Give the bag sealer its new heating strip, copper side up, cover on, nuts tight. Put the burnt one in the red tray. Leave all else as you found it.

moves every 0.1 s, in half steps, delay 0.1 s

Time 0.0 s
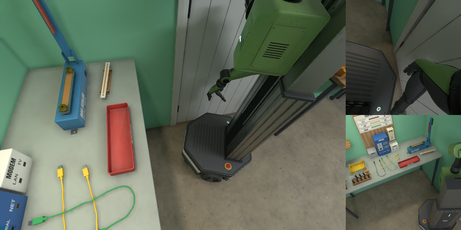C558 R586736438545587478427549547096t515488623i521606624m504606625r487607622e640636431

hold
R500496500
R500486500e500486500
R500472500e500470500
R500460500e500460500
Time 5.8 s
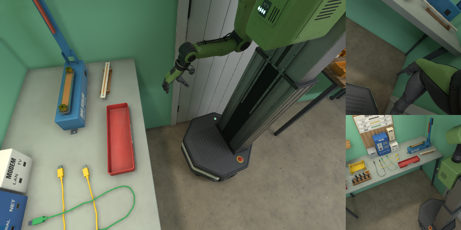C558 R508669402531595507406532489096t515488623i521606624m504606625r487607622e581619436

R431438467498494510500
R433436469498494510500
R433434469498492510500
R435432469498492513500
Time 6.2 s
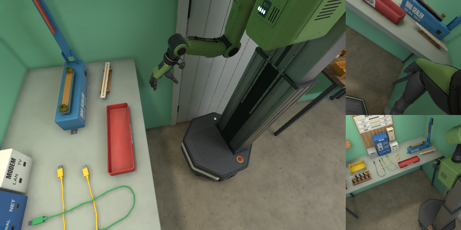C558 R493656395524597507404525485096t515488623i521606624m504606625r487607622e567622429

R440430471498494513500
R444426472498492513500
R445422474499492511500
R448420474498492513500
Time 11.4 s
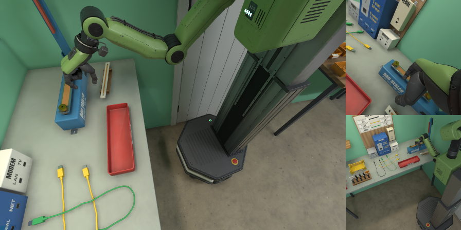C558 R420616353500600503410501457032t515514624i515579625m506544575r490540566e502603391

R450506434498488501500
R463504442500490503500
R473502454500492503500
R481502466500494503500
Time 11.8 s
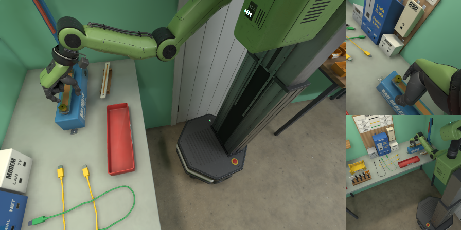C558 R410618340499600503414501450032t515514624i515580625m506544574r490540566e494592383

R487500476500496503500
R494500487500498500500
R498500494500498500500
hold
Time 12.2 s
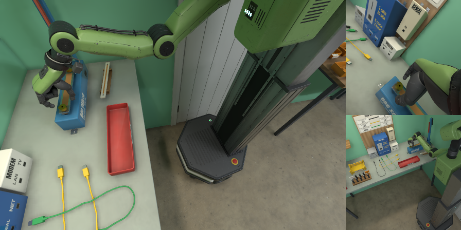C558 R408618335499600503415501447032t515514624i515580625m506544574r490540566e492587380

hold
R501506502
R500514500
R500518500
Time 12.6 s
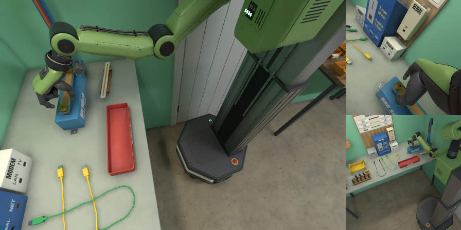C558 R408619335498600503415500447032t515514624i515580625m506544574r490540566e492588380

R500520503
R500520503
R501516502500500500500
R505510503
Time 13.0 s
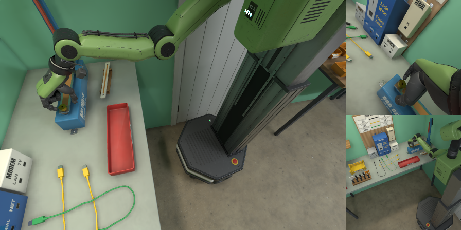C558 R408623336498600503415500447032t515514624i515580625m506544574r490540566e492589380

R508504503
R513500499499500498500
R517500493
R522500492496500498500i500497500
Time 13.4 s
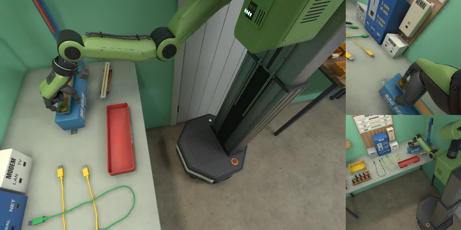C558 R410624336499600503415500447033t515514624i515582625m506544574r490540566e494591380

R524498495
R524500503i500494500
R521500511
R516500518i500493500
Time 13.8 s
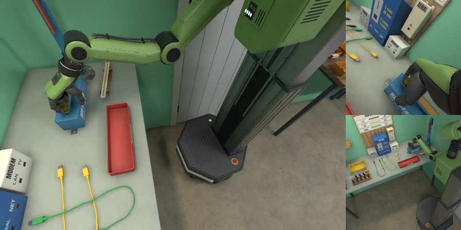C558 R415624335499600501415500447034t515514624i515583625m506544574r490540566e497594380

R510500520503500500500
R503500516
hold
R497500505
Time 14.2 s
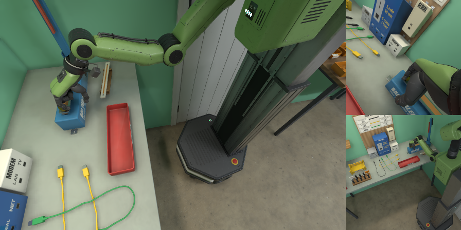C558 R417624338499600502415500447031t515514624i516577625m506544574r490540566e499597382

Ri499500500
Ri499502500
R495500510501500502500i499503500
R492500518503500503500
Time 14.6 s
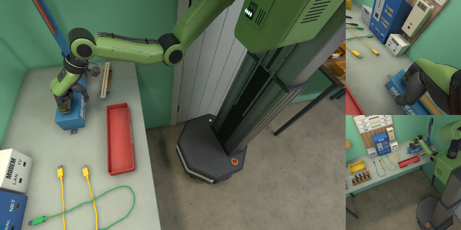C558 R417624338499600502415500447030t515514624i515575625m506544574r490540566e499597382

R489500521504502502500i499505500
R483502517504502502500
R477502510i499506500
R474502504i499508500
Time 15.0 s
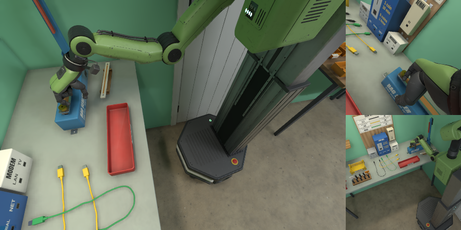C558 R414623342497600505415500447029t515514624i515574625m506544574r490540566e498597384

R475502496501500502500i499509501
R477502489i499511501
R483502480499500498500i500510501
R490502477i500507500
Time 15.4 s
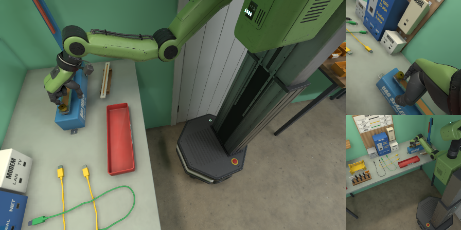C558 R410624342496600505415500447033t515514624i514581626m506543574r490540566e495594384

R497498476497500497500i501502500
R504498478i501497500
R510498481496500498500i501495500
R517500485i500495499
